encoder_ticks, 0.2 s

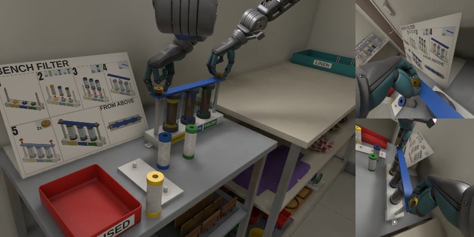R joints 11 66 -75 112 10 -17 27, 258 -216 201, 0 -1 -100, 59 81 -1, 22, tips 17 28 124, 24 64 125, 5 65 125, -10 43 56. L joints -11 10 -52 98 -34 -102 119, 260 93 201, 0 -1 -100, -38 -92 1, 22, tips 15 -28 124, 23 -65 125, 6 -65 125, -10 -43 56. Torso joints 713. Base. Camera -324 630 487, 61 -66 -44, -70 -70 9
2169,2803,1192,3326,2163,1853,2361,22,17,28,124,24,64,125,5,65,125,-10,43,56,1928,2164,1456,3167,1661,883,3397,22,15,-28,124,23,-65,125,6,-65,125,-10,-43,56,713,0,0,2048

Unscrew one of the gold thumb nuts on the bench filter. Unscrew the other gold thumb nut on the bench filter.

2215,2806,1150,3318,2228,1869,2288,22,16,26,124,24,65,125,5,66,125,-11,43,56,1928,2152,1464,3161,1664,868,3417,23,14,-26,124,23,-66,125,6,-67,125,-10,-43,56,713,0,0,2048
